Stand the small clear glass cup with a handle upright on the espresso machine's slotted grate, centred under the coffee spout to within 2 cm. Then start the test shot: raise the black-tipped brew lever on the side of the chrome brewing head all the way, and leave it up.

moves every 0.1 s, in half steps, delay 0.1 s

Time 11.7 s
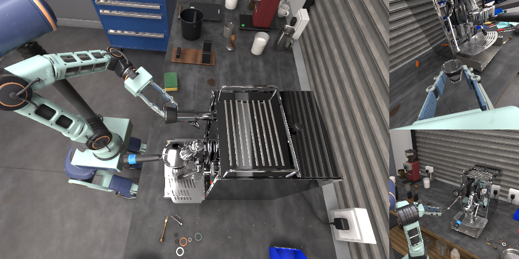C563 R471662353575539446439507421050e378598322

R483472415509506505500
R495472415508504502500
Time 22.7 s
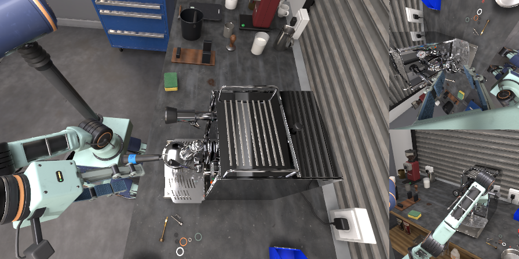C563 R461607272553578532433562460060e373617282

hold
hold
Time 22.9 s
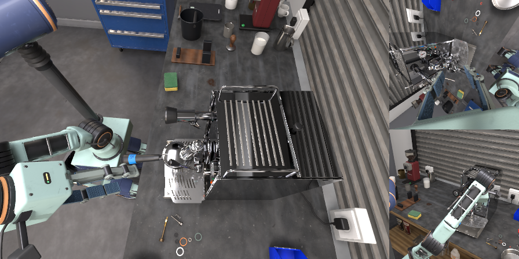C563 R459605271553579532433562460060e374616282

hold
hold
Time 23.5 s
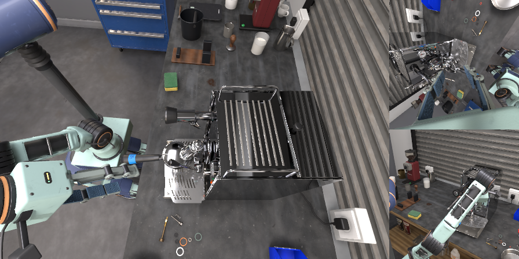C563 R460605271553579532432562460060e374616282

hold
hold
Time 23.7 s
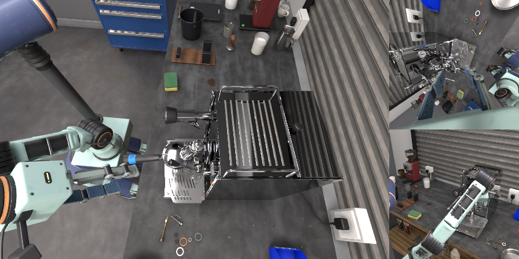C563 R460605271553579532432562460060e374616282

hold
hold
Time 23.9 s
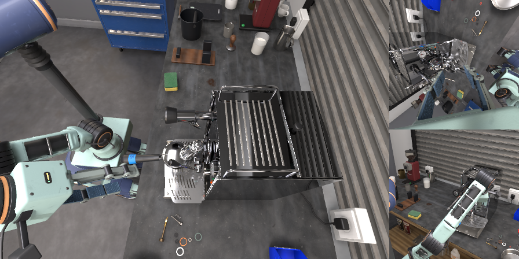C563 R460605271553579532432562460060e374616282

hold
hold
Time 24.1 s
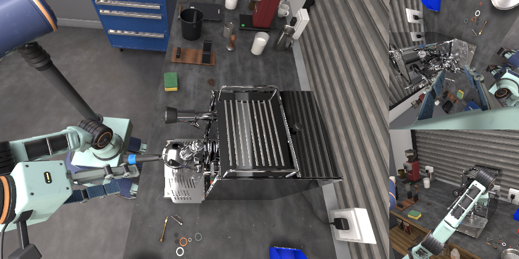C563 R460605271553579532432562460060e374616282

hold
hold
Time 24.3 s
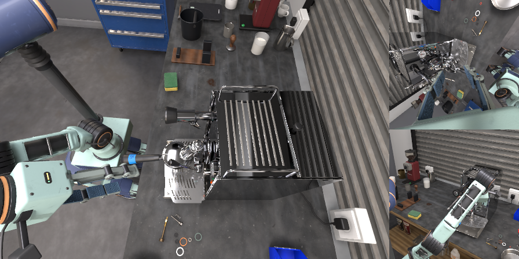C563 R460605271553579532432562460060e374616282

done
